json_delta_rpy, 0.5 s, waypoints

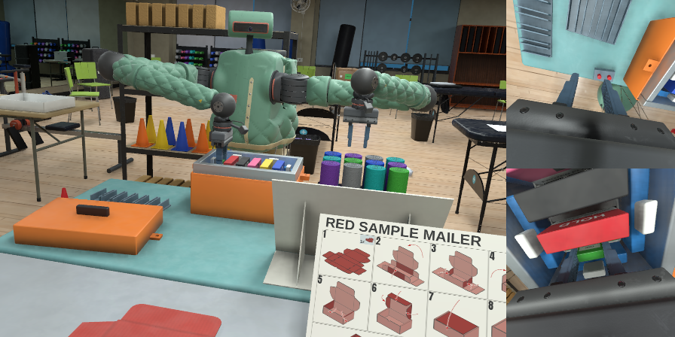R 650 139 162, 0 0 -100, 99 12 0, 40. L 561 601 272, 0 0 -100, 13 -99 0, 40. Camera 2077 763 586, -91 -32 -27, -34 94 5

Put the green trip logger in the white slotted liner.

{"right": {"position": {"x": -0.8, "y": 0.1, "z": -16.8}, "rotation": {"roll": 0.1, "pitch": -0.1, "yaw": 0.0}, "grip": 0.27}, "left": {"position": {"x": -0.1, "y": -0.1, "z": 0.0}}}
